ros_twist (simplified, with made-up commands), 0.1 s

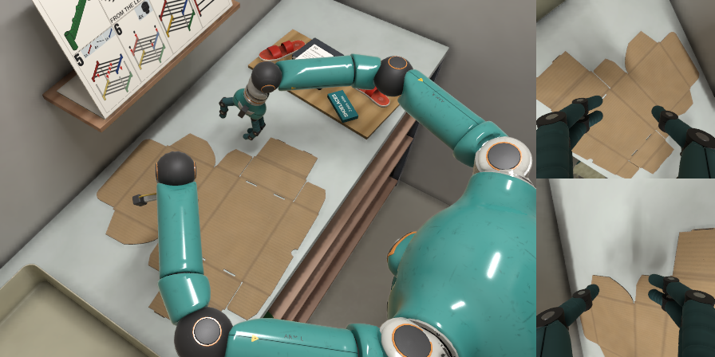R 714 -165 99, 38 5 -92, -92 -8 -38, 67, tips 0 -45 145, 12 39 146, -12 39 146. L 628 180 194, 26 -9 -96, 71 -66 25, 67, tips 0 45 146, 12 -39 147, -12 -39 147. Base. Camera 121 565 1195, 32 -47 -82, -83 -56 0

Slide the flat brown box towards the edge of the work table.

right_twist: {linear: {x: 0.001, y: -0.002, z: -0.003}, angular: {x: 0.00, y: 0.00, z: 0.00}}
right_gripper: {position: 0.067}
right_thumb: {thumb_x: 0.000, thumb_y: 0.000, thumb_z: 0.000}
right_index: {index_x: 0.000, index_y: 0.000, index_z: 0.000}
right_middle: {middle_x: 0.000, middle_y: 0.000, middle_z: 0.000}
left_twist: {linear: {x: 0.095, y: 0.066, z: -0.086}, angular: {x: -0.15, y: -0.18, z: 0.65}}
left_gripper: {position: 0.065}
left_thumb: {thumb_x: 0.000, thumb_y: 0.000, thumb_z: 0.000}
left_index: {index_x: 0.000, index_y: -0.010, index_z: -0.004}
left_middle: {middle_x: 0.000, middle_y: -0.010, middle_z: -0.004}
cmd_vel: {linear: {x: 0.000, y: 0.000}, angular: {z: 0.00}}
